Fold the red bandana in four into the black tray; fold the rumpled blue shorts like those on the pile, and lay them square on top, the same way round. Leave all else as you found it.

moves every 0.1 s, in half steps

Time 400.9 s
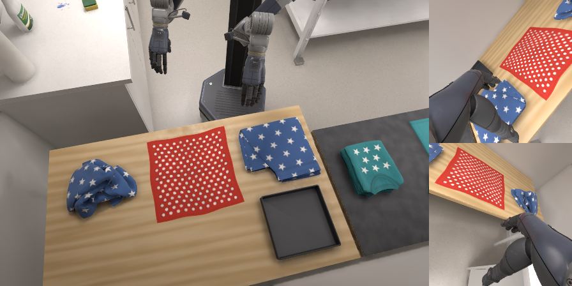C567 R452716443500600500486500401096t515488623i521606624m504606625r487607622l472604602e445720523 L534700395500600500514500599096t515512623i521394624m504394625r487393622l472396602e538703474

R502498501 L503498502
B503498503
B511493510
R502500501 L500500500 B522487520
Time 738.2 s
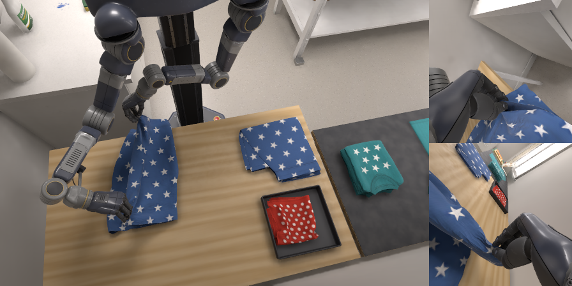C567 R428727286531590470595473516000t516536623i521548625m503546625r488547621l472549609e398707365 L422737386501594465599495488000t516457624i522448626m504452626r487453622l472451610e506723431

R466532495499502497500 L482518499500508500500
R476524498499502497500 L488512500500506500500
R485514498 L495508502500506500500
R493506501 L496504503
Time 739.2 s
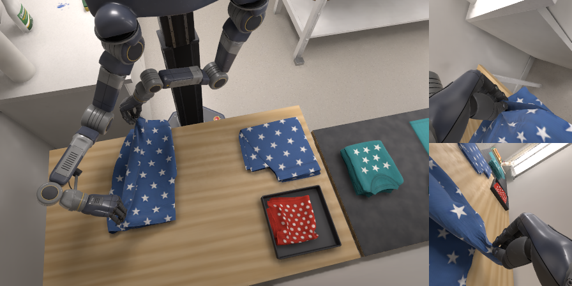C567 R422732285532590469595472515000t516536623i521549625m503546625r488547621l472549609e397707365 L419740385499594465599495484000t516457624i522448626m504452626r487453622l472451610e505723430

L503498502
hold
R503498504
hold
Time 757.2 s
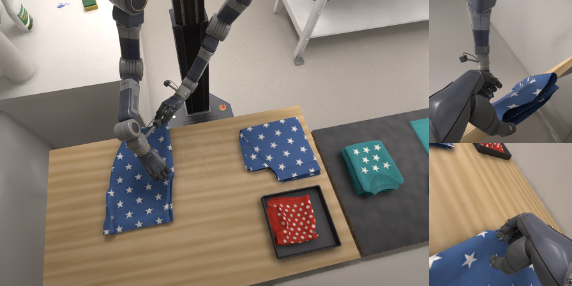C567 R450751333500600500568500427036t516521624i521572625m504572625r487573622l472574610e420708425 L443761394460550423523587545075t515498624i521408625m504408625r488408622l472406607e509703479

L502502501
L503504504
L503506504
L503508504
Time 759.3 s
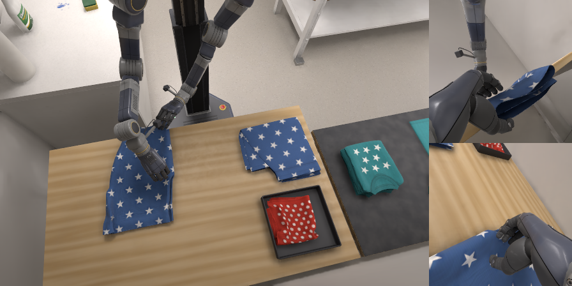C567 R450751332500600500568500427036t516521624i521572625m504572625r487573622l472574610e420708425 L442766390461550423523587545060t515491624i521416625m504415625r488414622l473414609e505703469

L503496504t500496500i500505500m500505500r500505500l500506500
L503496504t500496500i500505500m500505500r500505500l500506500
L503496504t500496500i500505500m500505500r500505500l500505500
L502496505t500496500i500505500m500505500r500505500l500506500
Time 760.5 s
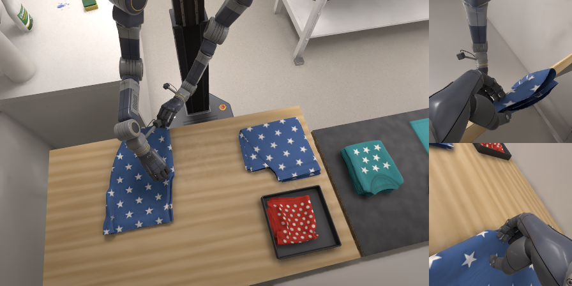C567 R450751332500600500568500427036t516521624i521572625m504572625r487573622l472574610e420708425 L442764392461550423523587544025t516475624i521436625m504435626r488434622l472436609e506703474

Lt499495500i500505500m500505500r500505500l500505500
L502496505t499495500i500505500m500506500r500505500l500505500
Lt499495500i500505500m500506500r500505500l500505500
L503496504t500494500i500505500m500506500r500506500l500505500
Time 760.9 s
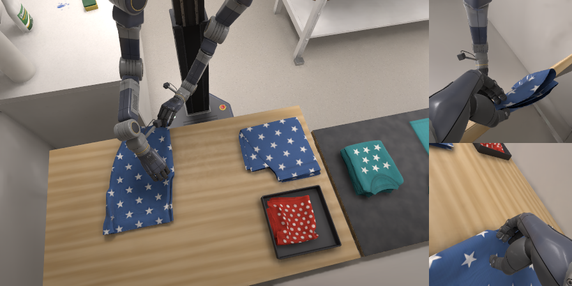C567 R450751332500600500568500427036t516521624i521572625m504572625r487573622l472574610e419708425 L443764392461550423523587544013t515470625i521442626m504442626r488439622l472442609e506703475

Lt500494500i500506500m500506500r500506500l501505500
L501498503t500494500i500506500m500506500r500506500l501505500
Lt500493499i500506499m500507499r500506499l500505500
L501498503t500492499i500507498m500507498r500506499l500504500
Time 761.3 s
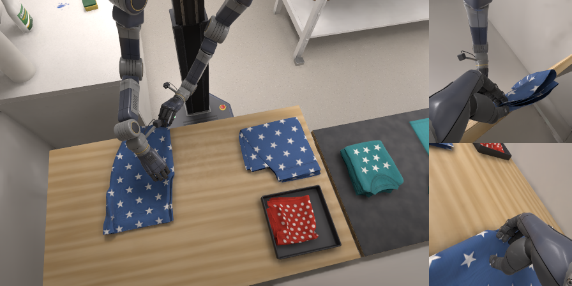C567 R450751332500600500568500427036t516521624i521572625m504572625r487573622l472574610e419708425 L443763392461550423523587545003t515466625i521448626m504447627r488446622l472448609e507703475

Lt500494499i500504499m500504498r500507500
Lt501480493i499509496m501507496r500505500
Lt504465484i498518492m501512494
Lt506455475i497524488m502515492
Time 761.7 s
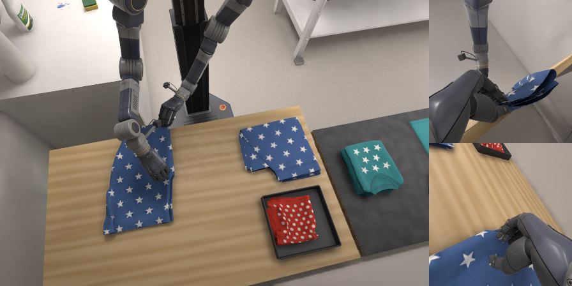C567 R450751332500600500568500427036t516521624i521572625m504572625r487573622l472574610e419708425 L443763392461550423523587544000t515464625i521450626m503448627r487451622l472451609e507703476

hold
hold
hold
R501500503 Lt506456475i497525487m504515493
R502510501
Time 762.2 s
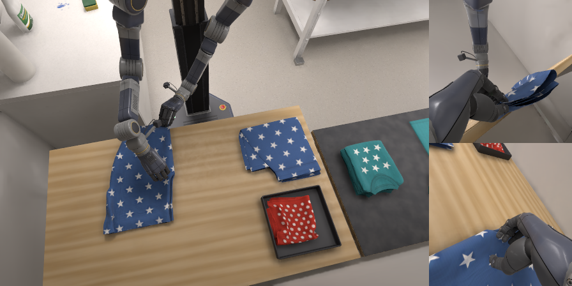C567 R450751332500600500568500427036t516521624i521572625m504572625r487573622l472574610e420708425 L443763392461550423523587544000t515463625i521450626m502450627r487452622l472451609e507703476

R504522500
R504528500
R504530500 Lm502514491
R503528502
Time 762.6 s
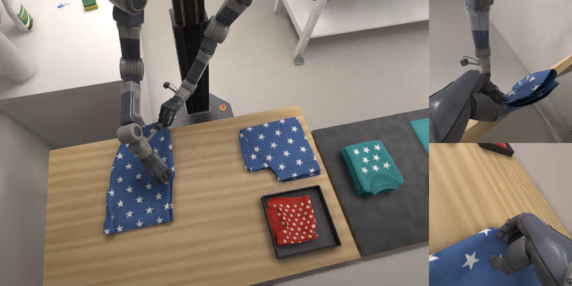C567 R450758332500600500568500427036t516521624i521572625m504572625r487573622l472574610e420708425 L443763392461550423523587545000t516463625i521450626m504451627r487453622l472451609e507703476

R503524502
R502516501
R501508503
R501508503t499501500
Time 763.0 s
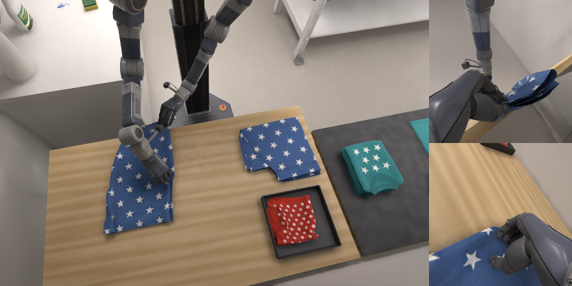C567 R451760332500600500568500427036t515521624i521571625m504571625r487573622l472574610e420708425 L443763393461550423523587544000t516463625i521450626m505450627r487453622l472451609e507703475

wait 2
R501506503
Rt499502501m501502501
hold
Ri500502501
R501506503t499502500
R501506503
hold
Rt499501499
Rm499502500
Ri500502500
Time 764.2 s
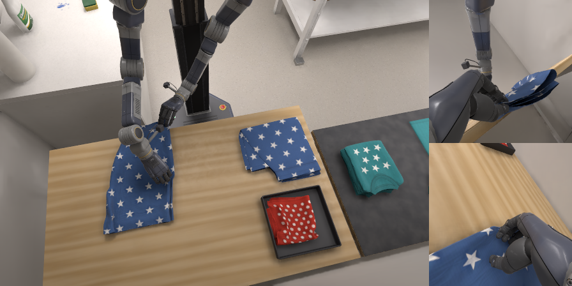C567 R451760332500600500568500427036t515521624i521572626m504572625r487573622l472574610e420708425 L443763393461550423523587544000t516463625i521450626m505450627r487453622l472451609e507703475

hold
hold
Rt499502500
Rm500501501
hold
hold
Ri501502500
hold
Rt498502499
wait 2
Rt499501500
hold
Ri500502500
hold
Ri500502501
R501504503t500500501
hold
R505504503m500501500 L506500501
R510506506 L510500503
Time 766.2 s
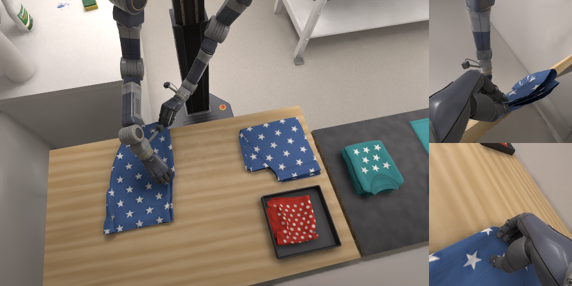C567 R451760332500600500568500427035t514522625i521572626m504572625r487573622l472574610e420708425 L443763393461550423523587544000t516463625i521450626m505450627r487453622l472451609e507703476

R517506507 L514498503
R523506508i500503500 L519498506
R526506510t502500499 L526500507
R531506510 L528500507
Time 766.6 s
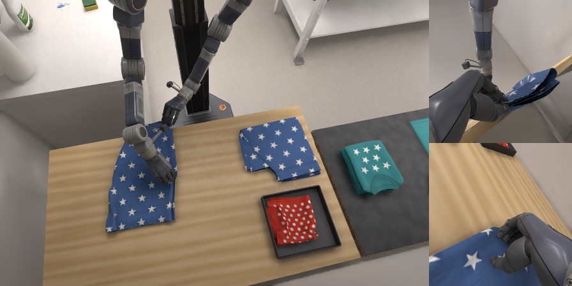C567 R455760333500600500568500426036t514521624i521572625m504572625r487573622l472574610e421708426 L447763394461550423523587544000t516463625i521450626m505450627r487453622l472451609e510704479

R535504511 L531500506
R537504512t502501500 L530500508
R534504512m501502501 L530500508
R531504510 L527500508
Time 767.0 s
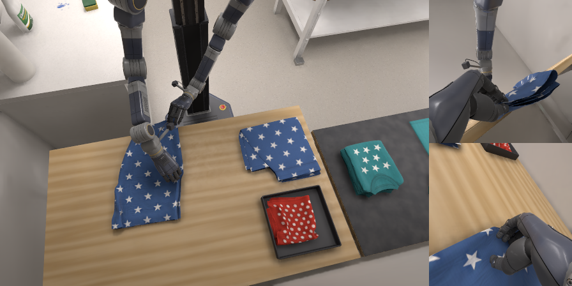C567 R460760334500600500568500426036t515521624i521572625m504572625r487573622l472574610e423708426 L453763395461550423523587544000t516463625i521450626m505450627r487453622l472451609e516705482

R528504511 L524500507
R525504509 L520498505
R517504507m500501501 L514498503
R510504506 L508500502
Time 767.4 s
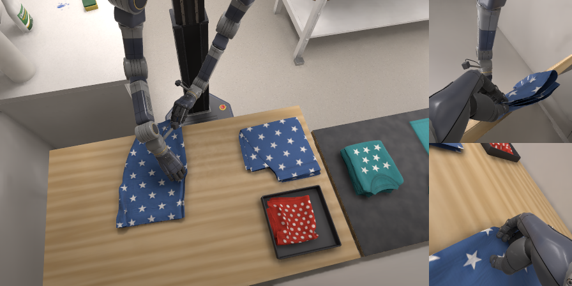C567 R465760335500600500568500426036t515522624i521572625m505572625r487573622l472574610e423709426 L457763396461550423523587544000t516463625i521450626m505450627r487453622l472451609e519705484

hold
hold
Rt502500501i501503501m499502501
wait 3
Rm500502500
R509506505 L507498504
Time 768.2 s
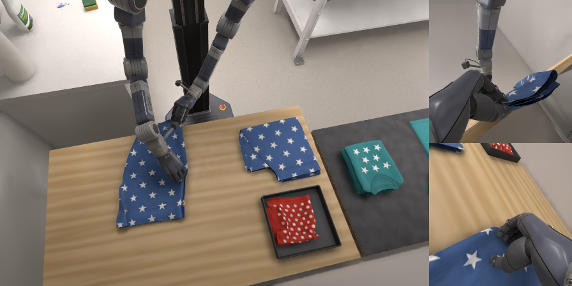C567 R465760335500600500568500427036t515522625i521572626m504572626r487573622l472574610e423709426 L457763396461550423523587544000t516462625i521450626m505450627r487453622l472451609e519705484

R517506507 L513498505
R525506509i500502500 L519500506
R531506510 L528500507
R542506512t502501499 L536500509
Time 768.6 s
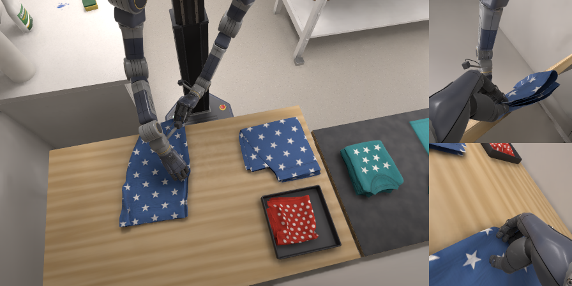C567 R469760336500600500568500426036t515521625i521572625m504572625r487573622l472574610e424709426 L461763397461550423523587544000t516462625i521450626m505450627r487453622l472451609e522705486

R549506514t502501499 L543500508
R556504515 L549500511
R560504515 L553500511
R562504516 L557500513
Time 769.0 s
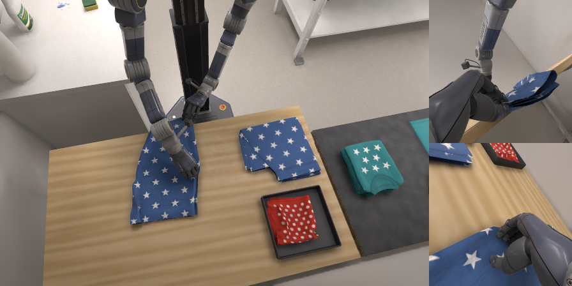C567 R480760338500600500568500427035t516522624i521572625m504572625r487573622l472574610e425709424 L471763399461550423523587544000t516462625i521450626m505450627r487453622l472451609e528705491

R564504517 L558500514
R565504516m501501501 L559500513
R565504516 L558500512
R564504517t500500501 L557500513
